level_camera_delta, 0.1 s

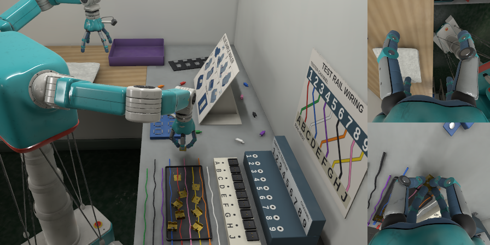R 10 810 991, 0 100 0, 100 0 -7, 22, tips 0 -18 123, 11 0 120, 0 18 123, -11 0 120. L -380 594 1424, 0 100 0, 73 0 -69, 126, tips 0 73 123, 73 0 123, 0 -73 123, -73 0 123. Base. Camera 870, 1 58 82, 100 -2 0

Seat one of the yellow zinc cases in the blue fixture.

R481500560500468500485t500505498i500500499m500492497r500500499 L500500500 B500500500
